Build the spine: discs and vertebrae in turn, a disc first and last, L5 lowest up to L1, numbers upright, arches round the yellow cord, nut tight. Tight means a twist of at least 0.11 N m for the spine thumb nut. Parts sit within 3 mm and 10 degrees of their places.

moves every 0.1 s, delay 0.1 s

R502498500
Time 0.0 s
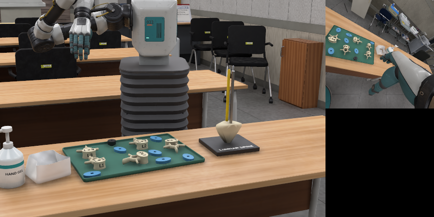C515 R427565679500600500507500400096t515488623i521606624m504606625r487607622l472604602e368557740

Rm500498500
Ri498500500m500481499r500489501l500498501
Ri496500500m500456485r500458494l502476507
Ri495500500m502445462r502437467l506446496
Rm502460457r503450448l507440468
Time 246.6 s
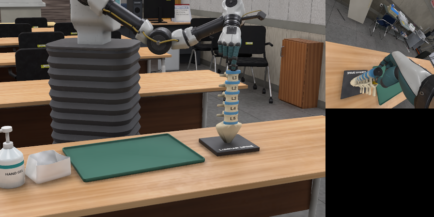C515 R562569646500600499476499403013t513527624i516565625m507545563r490543556l478542551e497551692

hold
hold
Rt509515497i501485496
Rt505507499i500493498
Rt500499500i500501500
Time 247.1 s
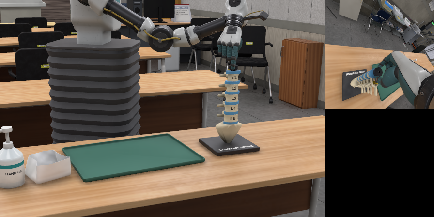C515 R562568646500600499471499404014t512527624i516566625m507545563r490543556l478542551e498550692

Rt500498500i500502500
Rt500496500i501504500
Rt501494500i500506500m500499503r500499502l500499502
R500499500t502495501i499506500m500499506r500499504l501498503
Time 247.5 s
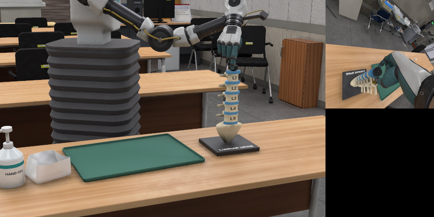C515 R562568646500600499471499404020t512523624i516571626m507545563r490542556l478541551e498550692

Ri499503500l501498505
Rt502499500m500500506r500499506l500499503
R499491501t502497500i500503500m500500506l500500502
R499480502t501499500i499500500r500499505l500500502
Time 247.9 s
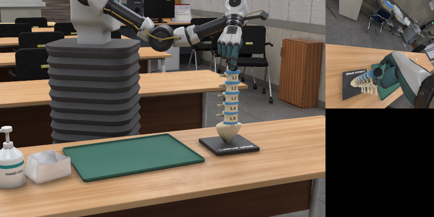C515 R562568646500600500471500404025t515519624i515575626m507544571r490541563l478540556e498550692

R502468503500498500500t501494500i500505500r500500502
R508461505501494500500t500499500i500501500r500500502l501500502
R519460510502487500500t500493500i500506500
R532464518502477500500t500499500i500501500l501500502
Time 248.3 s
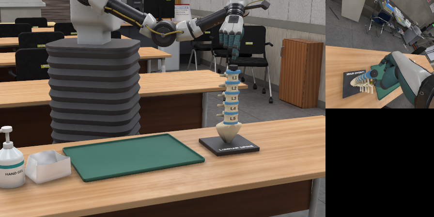C515 R565556647500600501478501402031t515515624i515578626m507544574r490541566l479539558e502543692

R542472525502470500500t500493500i500507500
R546480529501467500500t500499500i500501500
R546486532500467499500t500492500i500507500
R543490533499468499500t500498500i500501500
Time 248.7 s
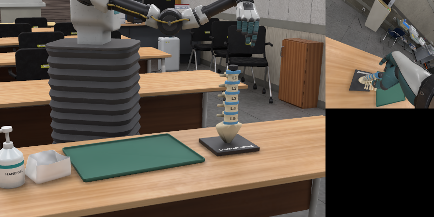C515 R582548657498600502517503402038t515510625i515583626m507544574r490540566l479539559e507532697

R536492530498472498500t500494500i500506500
R527495525498478498500
R516498516499486498500
hold
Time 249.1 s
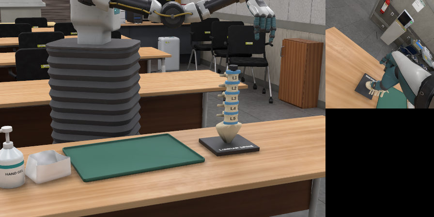C515 R593546667500600500546500411047t515505625i515589626m507544574r490540566l479539559e508528701

R501498503
hold
hold
hold
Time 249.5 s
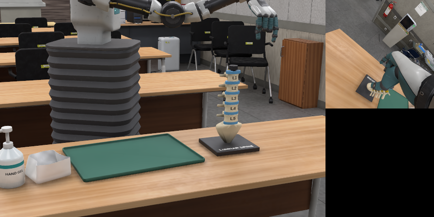C515 R593546667500600500547500412047t515504625i515589626m507544574r490540566l479539559e508528701

hold
hold
hold
hold
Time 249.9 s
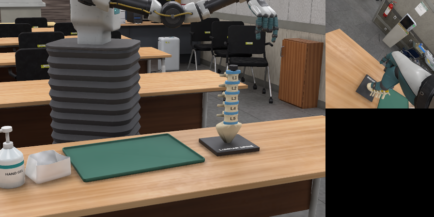C515 R593546667500600500547500412047t515504625i515589626m507544574r490540566l479539559e508528701

hold
hold
hold
hold
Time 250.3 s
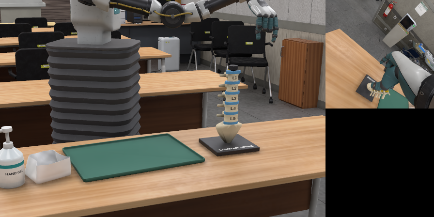C515 R593546667500600500547500412047t515504625i515589626m507544574r490540566l479539559e508528701

done
